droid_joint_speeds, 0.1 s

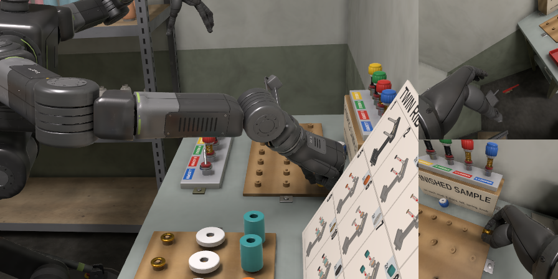R joints 99 64 -99 71 -77 38 -155, 645 -423 30, 11 43 -89, 97 -25 -1, 3, tips 16 34 124, 16 60 126, 6 43 69, -10 41 61, -21 40 55. L joints 96 61 -55 123 73 -98 55, 468 251 197, 0 0 -100, -100 0 0, 96, tips 15 12 123, 21 -106 124, 4 -106 125, -13 -107 122, -28 -104 102. Torso joints 178. Base. Camera 362 -1309 508, 8 92 -39, 99 -12 -7

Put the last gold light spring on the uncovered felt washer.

[0.43, -0.40, -0.44, 0.27, -1.41, 0.81, 0.80, 1.00, 0.000, 0.000, 0.000, 0.009, 0.002, 0.003, 0.000, 0.000, 0.000, 0.000, 0.000, 0.000, 0.000, 0.000, 0.000, 0.00, 0.00, 0.00, 0.00, 0.00, 0.00, 0.00, 0.00, 0.000, 0.000, 0.000, 0.000, 0.000, 0.000, 0.000, 0.000, 0.000, 0.000, 0.000, 0.000, 0.000, 0.000, 0.000, 0.000, 0.000, 0.000, 0.00]
